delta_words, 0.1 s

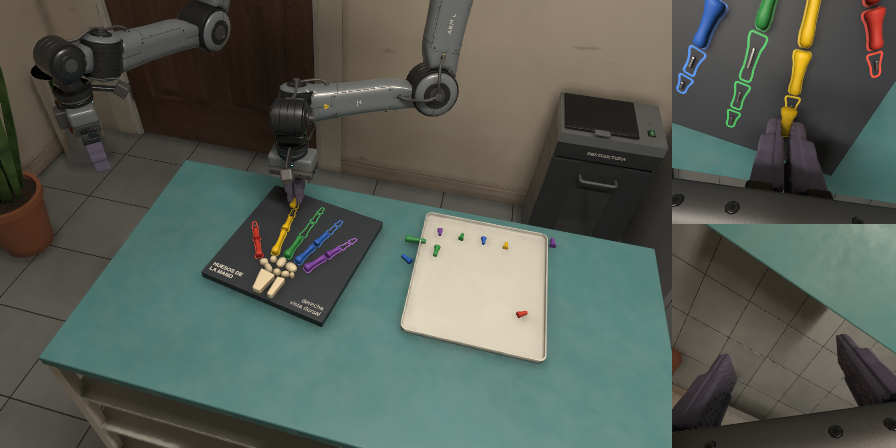R -494 705 897, 0 100 0, 46 0 -89, 94. L -88 828 896, 0 100 0, -97 0 25, 9. Base. Camera 892, 0 72 70, 100 0 0

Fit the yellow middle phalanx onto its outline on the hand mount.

R right 1 L left 4 down 8 tipaway 0 close 8
